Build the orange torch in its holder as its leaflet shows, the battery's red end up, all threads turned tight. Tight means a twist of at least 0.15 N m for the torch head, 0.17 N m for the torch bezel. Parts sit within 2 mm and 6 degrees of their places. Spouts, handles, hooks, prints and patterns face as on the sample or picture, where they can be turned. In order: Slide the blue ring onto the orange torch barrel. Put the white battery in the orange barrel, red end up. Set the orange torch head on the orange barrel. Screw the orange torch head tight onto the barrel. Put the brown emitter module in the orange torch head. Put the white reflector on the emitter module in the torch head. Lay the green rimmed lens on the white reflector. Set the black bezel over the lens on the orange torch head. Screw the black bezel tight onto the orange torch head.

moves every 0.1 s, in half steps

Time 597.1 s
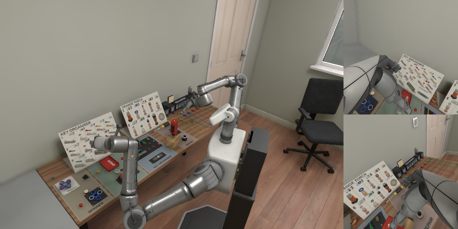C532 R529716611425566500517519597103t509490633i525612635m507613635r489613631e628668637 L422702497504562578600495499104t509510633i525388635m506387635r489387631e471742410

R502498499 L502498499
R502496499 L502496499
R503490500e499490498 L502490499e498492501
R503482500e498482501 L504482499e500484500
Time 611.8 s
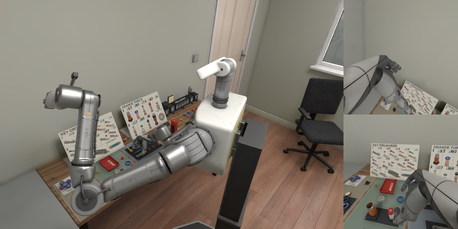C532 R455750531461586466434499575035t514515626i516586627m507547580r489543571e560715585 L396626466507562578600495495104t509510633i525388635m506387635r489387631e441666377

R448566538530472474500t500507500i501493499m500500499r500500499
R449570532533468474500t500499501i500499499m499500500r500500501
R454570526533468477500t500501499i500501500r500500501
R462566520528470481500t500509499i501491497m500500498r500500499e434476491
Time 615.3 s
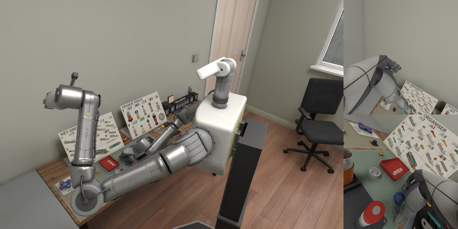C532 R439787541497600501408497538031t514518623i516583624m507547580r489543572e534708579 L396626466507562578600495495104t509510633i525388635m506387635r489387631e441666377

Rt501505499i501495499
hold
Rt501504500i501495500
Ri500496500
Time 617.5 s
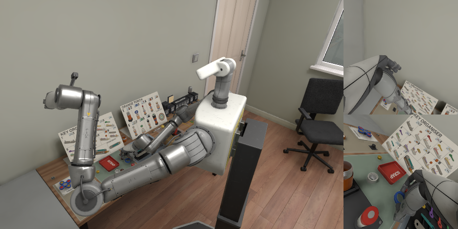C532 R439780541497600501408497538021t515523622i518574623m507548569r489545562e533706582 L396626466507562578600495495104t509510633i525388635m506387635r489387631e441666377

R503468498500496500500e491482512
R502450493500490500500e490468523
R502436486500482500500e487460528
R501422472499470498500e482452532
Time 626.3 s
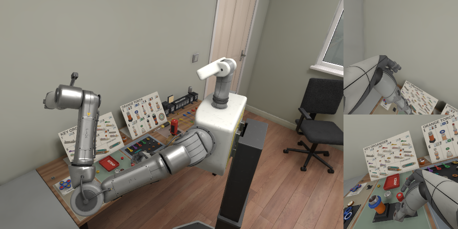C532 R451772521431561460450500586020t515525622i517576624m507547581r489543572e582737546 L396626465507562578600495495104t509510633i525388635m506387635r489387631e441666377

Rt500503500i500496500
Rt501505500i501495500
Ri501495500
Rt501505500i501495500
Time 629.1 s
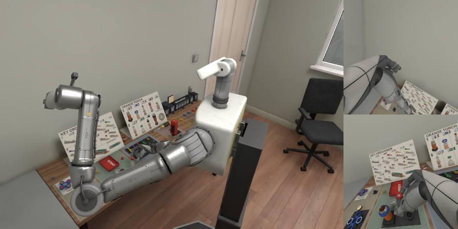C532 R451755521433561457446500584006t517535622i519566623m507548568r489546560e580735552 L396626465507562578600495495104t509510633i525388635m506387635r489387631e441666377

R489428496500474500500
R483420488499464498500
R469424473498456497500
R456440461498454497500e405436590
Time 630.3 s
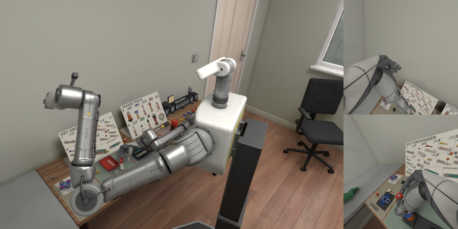C532 R437750506470562427409504541006t517535622i519566623m507548568r489546560e551718578 L396626466507562578600495495104t509510633i525388635m506387635r489387631e441666377

hold
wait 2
R503500500
R503504500
R502506503
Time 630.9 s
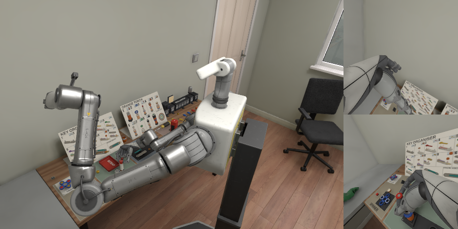C532 R437751506470562427409504541006t517535622i519566623m507548568r489546560e552718578 L396626466507562578600495495104t509510633i525388635m506387635r489387631e441666377

R502506503
R504506502
R503508500
R503510500
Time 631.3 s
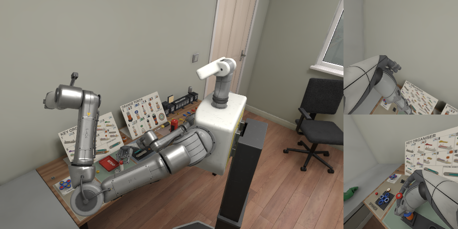C532 R437752506470562427409504541006t517535622i519566623m507548568r489546560e552719577 L396626466507562578600495495104t509510633i525388635m506387635r489387631e441666377

R503510500
R504508502
R504508502
R503508500
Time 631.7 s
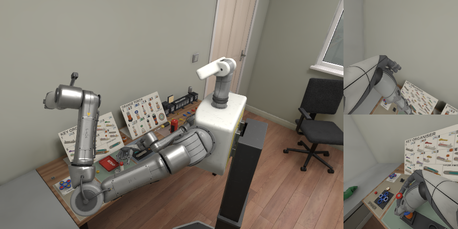C532 R437755506470562427409504541006t517535622i519566623m507548568r489546560e553720576 L396626466507562578600495495104t509510633i525388635m506387635r489387631e441666377

R501508502
R501506502
R503502500
hold
hold
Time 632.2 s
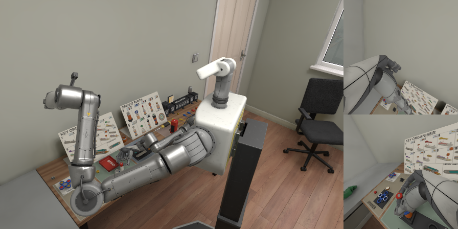C532 R437756506470562427409504541006t517535622i519566623m507548568r489546560e553720575 L396626466507562578600495495104t509510633i525388635m506387635r489387631e441666377

R503510500
R503522500e496502495
R503530500
R502530503t502510497i500492497m500501500r500501500
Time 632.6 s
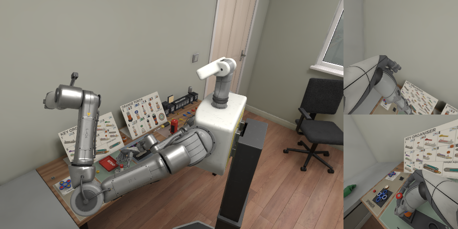C532 R437760506470562427409504541006t517535622i519566623m507548568r489546560e553721574 L396626466507562578600495495104t509510633i525388635m506387635r489387631e441666377

R504528502
R503520500
R503512500
R503506500t502507498i501493498
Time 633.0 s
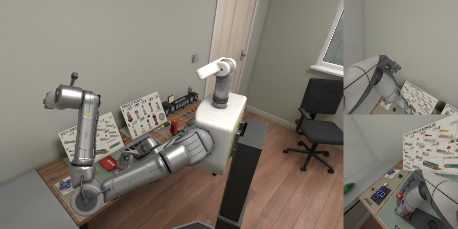C532 R437765506470562427409504541006t517535622i518566623m507549568r489547560e554723571 L396626466507562578600495495104t509510633i525388635m506387635r489387631e441666377

Rt500502499i500498499
Rt500499500i500500499
Ri500501500
Rt500499500
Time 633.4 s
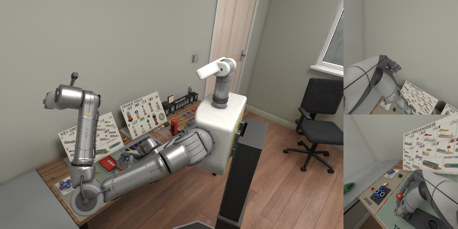C532 R437766506470562427409504541009t517533622i518567624m507549568r489547560e554723571 L396626466507562578600495495104t509510633i525388635m506387635r489387631e441666377

Ri500501500
Rt500497500i500503500
Rt499494500i499507500m500499504r500499503
Rm500498507r500497506
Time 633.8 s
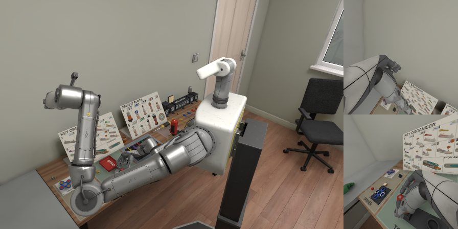C532 R437766506470562427409504541013t516530622i518571624m507549569r489546561e554723571 L396626466507562578600495495104t509510633i525388635m506387635r489387631e441666377

Rm500498508r500497507
Rm500500506r500498507
Rm500500505
Rr500500503
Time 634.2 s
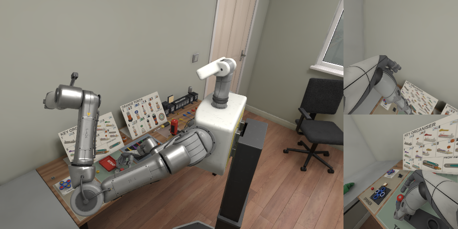C532 R437766506470562427409504541018t516527622i517575624m507547578r489543570e554723571 L396626466507562578600495495104t509510633i525388635m506387635r489387631e441666377

Rm500500502
R501496502
R501488502m500500501
R503480500
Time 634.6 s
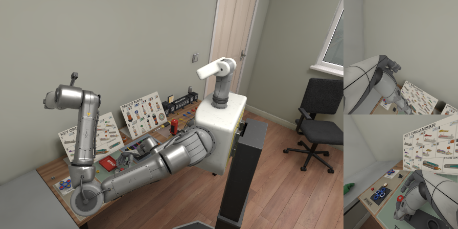C532 R437764506470562427409504541018t516527622i517575624m507547580r489543571e554723571 L396626466507562578600495495104t509510633i525388635m506387635r489387631e441666377

R504478502500502500500
R504480505500504500500
R504488505
hold
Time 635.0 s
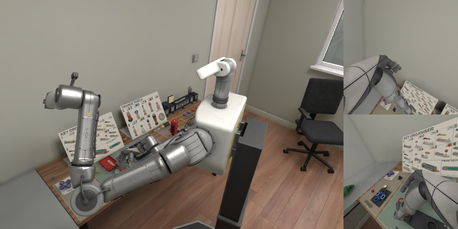C532 R437761507469562428410504543018t516527622i517575624m507547580r489543571e555723572 L396626466507562578600495495104t509510633i525388635m506387635r489387631e441666377

R503498500
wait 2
Rt499497503i500505504m500500504
Rt497488510i501517511m499505524
Rt495474512i505529511m498530546
Rt494470507i505528505m499557546
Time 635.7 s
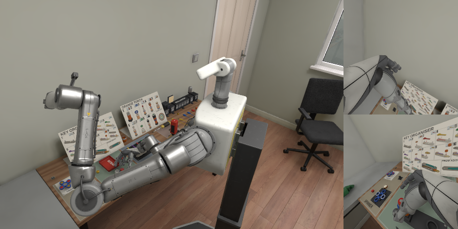C532 R437761507469562428410504543058t512508634i520600636m504563619r489543571e555722572 L396626466507562578600495495104t509510633i525388635m506387635r489387631e441666377

Rt496477501i506515501m500556527
Ri505507499m502533506
Rt499495499i503503500m502515501
Rm501506500
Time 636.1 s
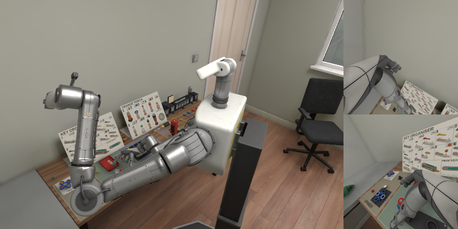C532 R437761507469562428410504543103t509490633i525611635m507611635r489543571e555722572 L396626466507562578600495495104t509510633i525388635m506387635r489387631e441666377

R502496503500502500500t500502500i500501499m501496500
R504490512502506499500t501506501i500496501m500490500
R506484521504510499500t501508500i500493500m500488500
R510478538504514499500t502509500i500490500m500489500
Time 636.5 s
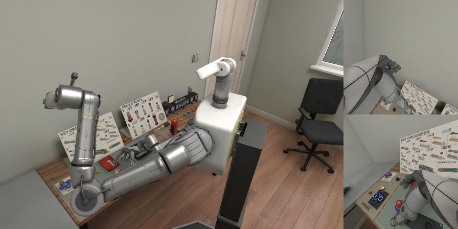C532 R437760509466563430411504546092t510496634i525607636m507602635r489543571e556723572 L396626466507562578600495495104t509510633i525388635m506387635r489387631e441666377

R512474554503516498500t502510500i500490500m500489500
R514472573504518499500t502510500i500490500m500489500e522484531
R512472587506520498500t502510500i500490500m500495500e523480536
R512470600509524495500t502510500i500490500m500495500e521478537
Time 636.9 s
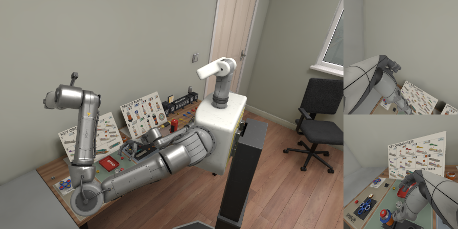C532 R439754527457567439420503559064t512510634i525592635m507589635r489543571e561720578 L396626466507562578600495495104t509510633i525388635m506387635r489387631e441666377

R511470608511526494500t501504500i500495500e518478536
R511474611514528489500t500500501i501500500m500499500e508474537
R512480610519530482500t500504500i500498500m500497500e497470535
R515486607523530477500t500501500i500498500m500499500e487466533
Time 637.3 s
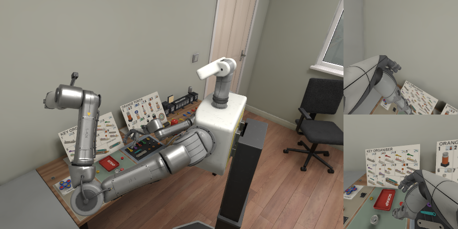C532 R441749551453577457434502575056t513515634i526588635m507586635r489543571e565715586 L396626466507562578600495495104t509510633i525388635m506387635r489387631e441666377

R520494604525528473500t500502500i500498500m500499500e479464532
R515504603527524469500i500499500m500501500e466460532
R503514602527518466500e454460529
R485522601526510465500e436458522
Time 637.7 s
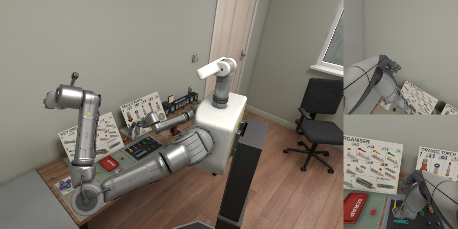C532 R444752574467592479447501585055t513515634i526586635m507586635r489543571e559707592 L396626466507562578600495495104t509510633i525388635m506387635r489387631e441666377

R467532597526502465500e423458512
R449540588524492466500e412460501
R438544577522484470500e406464487
R435544563520478477500
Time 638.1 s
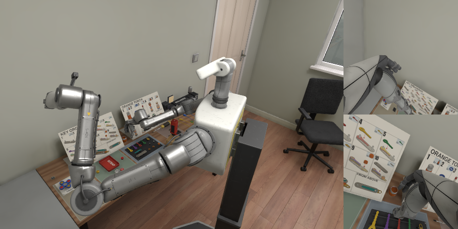C532 R433761593491599493441500581055t513515634i526586635m507587635r489543571e543699593 L396626466507562578600495495104t509510633i525388635m506387635r489387631e441666377

R441540551518474481500
R451538538513472487500
R463534527509472493500
R478528517504476499500
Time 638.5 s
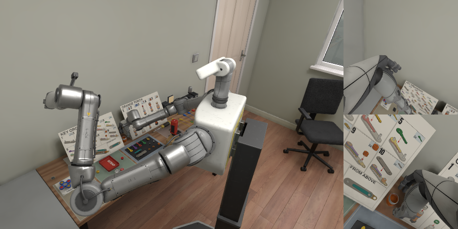C532 R423770601501600500427501568055t513515634i526586635m507587635r489543571e529695588 L396626466507562578600495495104t509510633i525388635m506387635r489387631e441666377

R491518507501482502500
R498510501500488503500
hold
hold
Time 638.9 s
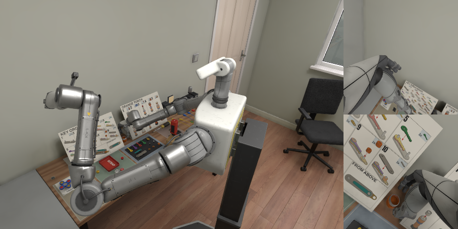C532 R422772601500600500422500562055t513515634i526586635m507587635r489543571e529695588 L396626466507562578600495495104t509510633i525388635m506387635r489387631e441666377

hold
hold
hold
R502508499
R500520497
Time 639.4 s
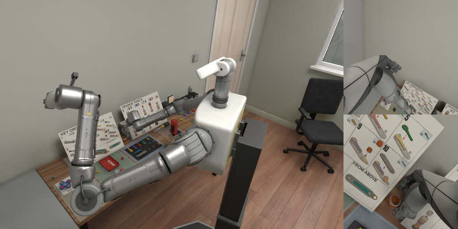C532 R422773601500600500422500562055t513515634i526586635m507587635r489543571e528696587 L396626466507562578600495495104t509510633i525388635m506387635r489387631e441666377

R500528497
R499526498
R499524498
R503520500
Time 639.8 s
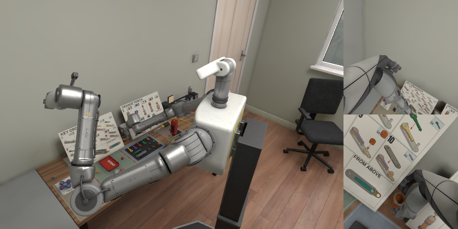C532 R421778601500600500422500562055t513515634i526586635m507587635r489543571e526698583 L396626466507562578600495495104t509510633i525388635m506387635r489387631e441666377

R504516499
R503510500
R503504500
hold
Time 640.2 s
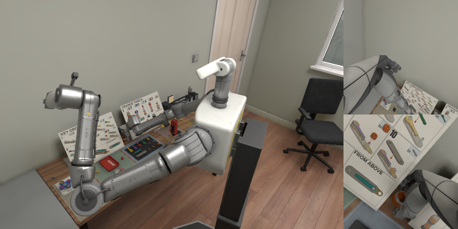C532 R422781601500600500422500562055t513515634i526586635m507587635r489543571e526700581 L396626466507562578600495495104t509510633i525388635m506387635r489387631e441666377

R503498500
Rt500502500i500498500m500498500
Rt501505500i500495500m500495500
Ri500495500m500495500
Rt501505500i500495500m500495500
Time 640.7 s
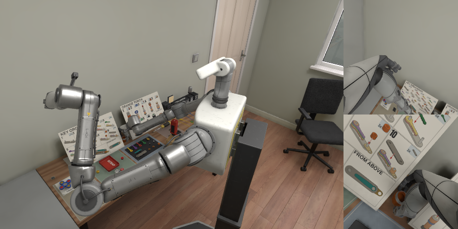C532 R422781601500600500422500562047t513519634i526582636m507582635r489543571e526700581 L396626466507562578600495495104t509510633i525388635m506387635r489387631e441666377

Rt501504500i500495500m500495500
Rt501504500i500495500m500495500
Rt501504500i500495500m500495500
Rt501504500i500495500m500495500
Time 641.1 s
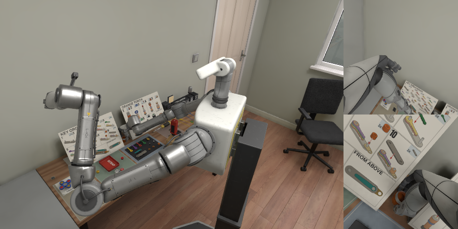C532 R422781601500600500422500562037t514523634i526576636m507577636r489543571e526700581 L396626466507562578600495495104t509510633i525388635m506387635r489387631e441666377

Rt500499500i500494500m500500499
Rt500505499i500498499m500498499
Rt501513497i499496498m500495498r500500498
Rt502520496i499494498m500492498r500500497
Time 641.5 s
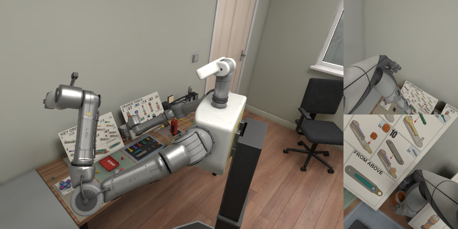C532 R422781601500600500422500563035t514524634i526574635m507576635r489543570e526700581 L396626466507562578600495495104t509510633i525388635m506387635r489387631e441666377

Rt501515497i499494499m500493498r500500497
R502492499t501513497r500500497
R503486500t501513497r500500497e494490505
R503478500t501514497r500500497
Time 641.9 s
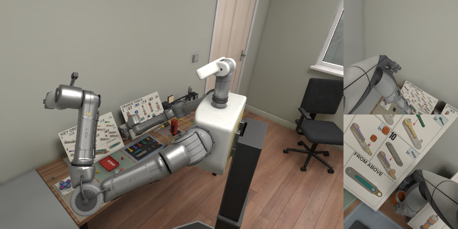C532 R422780601500600500422500563034t514525634i526574635m507576635r489543566e526699582 L396626466507562578600495495104t509510633i525388635m506387635r489387631e441666377

R503474500t501514497i499493498r500501497
R503472498t501514497m500492498r500501497
R504472499t501515497r500501497
R503482500t501517496i499492498m499491497
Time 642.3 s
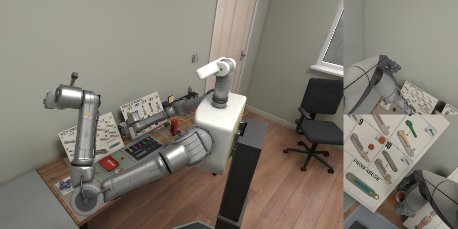C532 R422775601500600501422499563034t514525634i526574635m507576635r489545562e527697586 L396626466507562578600495495104t509510633i525388635m506387635r489387631e441666377

R503492500t501519496m499490497r500501498
Rt501519496
Rt501519496r500502499
R504496499t501518495
R510486497500504500500t501518495
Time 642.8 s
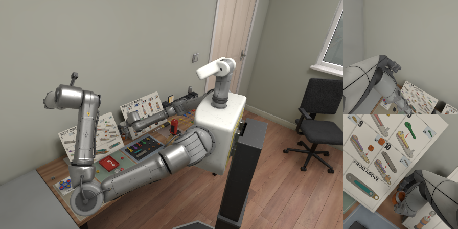C532 R422774601500600500422500563034t514525634i526574635m506576635r489547560e528696586 L396626466507562578600495495104t509510633i525388635m506387635r489387631e441666377

R518474496500506500500t501518495
R533462490495500504500t501518496
R546452484491488507500t501518496
R561442478485474510500t501518496e577468566
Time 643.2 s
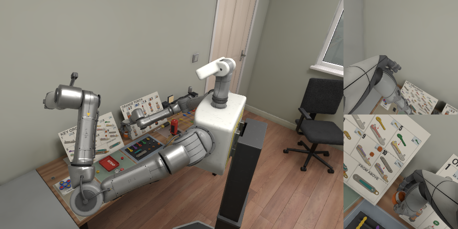C532 R429766598496600496420499560034t514525634i526574635m506576635r489547560e536695593 L396626466507562578600495495104t509510633i525388635m506387635r489387631e441666377

R569434469479464512500t501518496e587454572
R570432453473454514500t501518496e584442569
R563434438469446512500t501518496
R541442420469442509500t501518496
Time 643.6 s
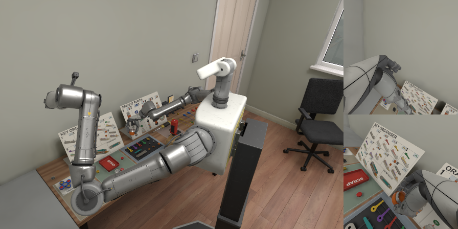C532 R442752586492597476404500529034t514525634i526574635m506576635r489547560e554684607 L396626466507562578600495495104t509510633i525388635m506387635r489387631e441666377

R516452404471440505500t501518496
R492464392474442503500t501518496
R477476386479444499500t501518496
R467488383486442498500t501518496
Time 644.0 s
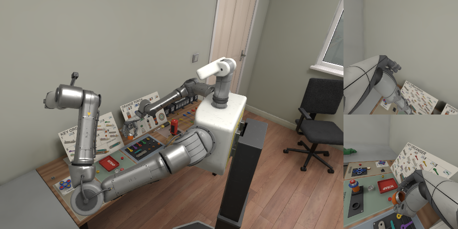C532 R440746563505591460401500488034t514525634i526574635m506576635r489547560e545670610 L396626466507562578600495495104t509510633i525388635m506387635r489387631e441666377

R466494382492440499500t500518496
R474500386496434498500t500518496
R486506394500430500500t500518496
R496508404505426506500t500518496
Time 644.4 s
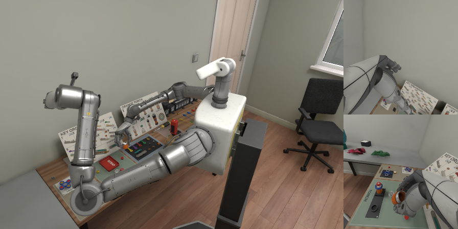C532 R436748540524591466418500442034t514525634i526574635m506576635r489547560e525672599 L396626466507562578600495495104t509510633i525388635m506387635r489387631e441666377

R506510414510426510500t500518496
R511512420511428514500t500518496
R511510420512430519500t500518496
R511510420513434526500t500518496e446502444
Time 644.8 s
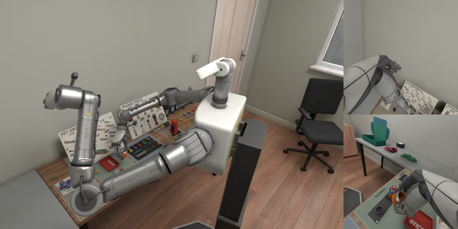C532 R438751524526596487459499409034t514525634i526574635m506576635r489547560e512677586 L396626466507562578600495495104t509510633i525388635m506387635r489387631e441666377

R510508421512436529500t500518496
R507508428508442529500t500518496
R508510438503448530500t500518496
R505510455502460529500t500518496
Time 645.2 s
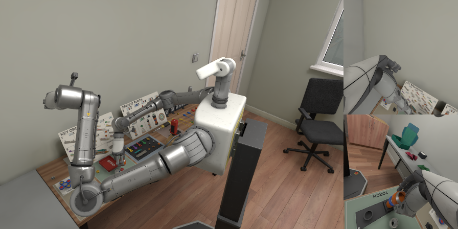C532 R438753509506600499499499400034t514525634i526574635m506576635r489547560e505678577 L396626465507562578600495495104t509510633i525388635m506387635r489387631e441666377

R505512471500470526500t500518496
R505512483499480518500t500518496
R505510493497488512500t500518496
R504504499498494507500t500518496
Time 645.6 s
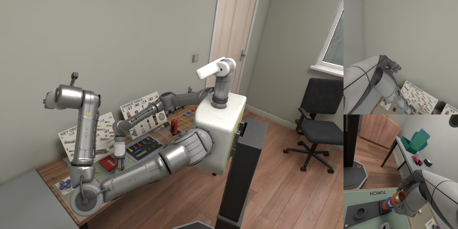C532 R438756506494600499513499401034t514525634i526574635m506576635r489547560e505680576 L396626466507562578600495495104t509510633i525388635m506387635r489387631e441666377

Rt500518496
Rt500518496
Rt500518496
Rt500518496
Rt500518496
Rt500518496
Rt499518496
Rt499518496
R503502500t499518496
R503506500t499518496
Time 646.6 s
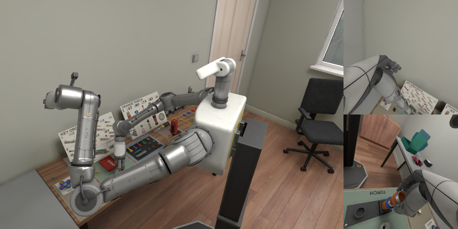C532 R438756506494600499513499401034t514525634i526574635m506576635r489547560e505681576 L396626466507562578600495495104t509510633i525388635m506387635r489387631e441666377

R503508500t499518495m500490496
R504506502t499518495
R504508502t499518496
R504508502t499518496
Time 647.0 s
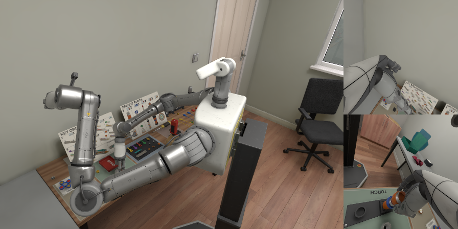C532 R438758506494600499513499401034t514524634i526574635m507575635r489547560e506682575 L396626466507562578600495495104t509510633i525388635m506387635r489387631e441666377

R503508500t499518496
R503508500t499519496
R503508500t499519496
R503508500t499519496
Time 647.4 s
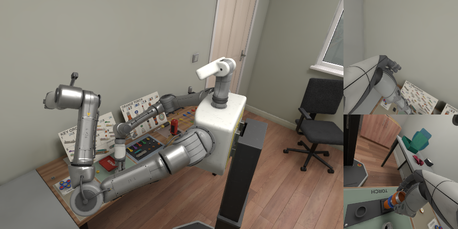C532 R438761506494600499513499401034t514524634i526574635m507575635r489547560e506683574 L396626466507562578600495495104t509510633i525388635m506387635r489387631e441666377

R503508500t499519496
R503508500t499519496
R503508500t499519496
R504506499t499519496
